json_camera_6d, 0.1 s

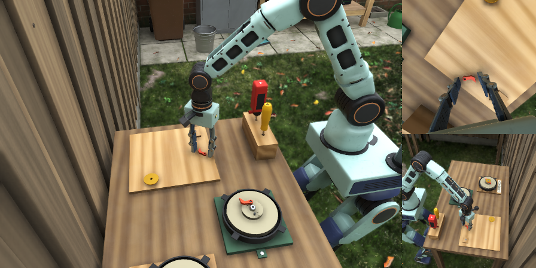R 5 50 1032, 1 77 64, -91 -26 33, 51. Base. Camera 1603, -1 -76 -65
{"arm": {"position": [0.005, 0.050, 1.032], "rotation": [-0.415, 0.587, -0.695, -0.910, -0.256, 0.327], "gripper": 0.051}, "base": [0.000, 0.000, 0.000]}

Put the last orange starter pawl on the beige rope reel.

{"arm": {"position": [0.005, 0.050, 1.032], "rotation": [-0.415, 0.587, -0.695, -0.910, -0.256, 0.327], "gripper": 0.020}, "base": [0.000, 0.000, 0.000]}
